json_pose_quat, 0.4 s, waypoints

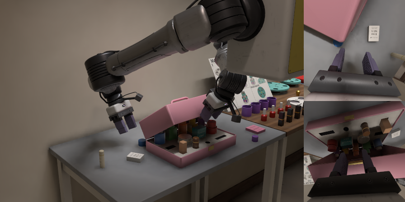R 270 -9 165, 54 0 -84, 1 100 0, 40. L 520 185 90, -42 -14 -90, -31 95 0, 50. Base. Camera -498 897 580, 74 -61 -29, -64 -77 -1
{"right": {"position": [0.270, -0.009, 0.165], "rotation": [0.282, 0.003, 0.959, 0.000], "gripper": 0.040}, "left": {"position": [0.520, 0.185, 0.090], "rotation": [0.225, 0.151, -0.962, 0.036], "gripper": 0.050}, "base": [0.000, 0.000, 0.000]}

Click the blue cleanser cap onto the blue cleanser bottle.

{"right": {"rotation": [0.280, 0.003, 0.960, 0.000], "gripper": 0.000}, "left": {"position": [0.524, 0.129, 0.055], "rotation": [0.330, 0.243, -0.908, 0.088]}}
